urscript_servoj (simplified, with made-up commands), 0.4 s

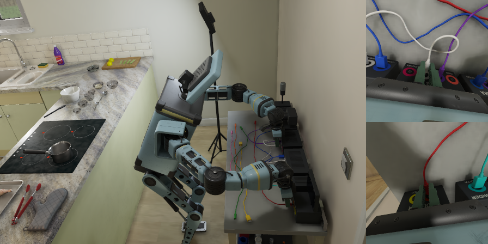R joints 107 53 -83 75 82 -80 21, 611 -418 48, 14 0 -99, -1 100 0, 11. L joints 115 10 -95 64 87 -83 55, 611 48 48, 5 1 -100, 0 100 1, 11. Torso joints 397. Base. Camera 412 -1521 1239, -19 83 -53, 98 14 -13
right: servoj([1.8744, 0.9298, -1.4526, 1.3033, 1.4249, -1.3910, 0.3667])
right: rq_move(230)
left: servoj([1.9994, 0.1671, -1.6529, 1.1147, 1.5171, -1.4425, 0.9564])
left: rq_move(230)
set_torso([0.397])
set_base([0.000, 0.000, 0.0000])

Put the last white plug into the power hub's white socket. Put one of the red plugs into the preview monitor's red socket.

right: servoj([1.8751, 0.8725, -1.4460, 1.1997, 1.4283, -1.3892, 0.3206])
right: rq_move(254)
left: servoj([1.9913, 0.1204, -1.6458, 0.9959, 1.5179, -1.4415, 0.8835])
left: rq_move(255)
set_base([0.000, 0.000, -0.0002])
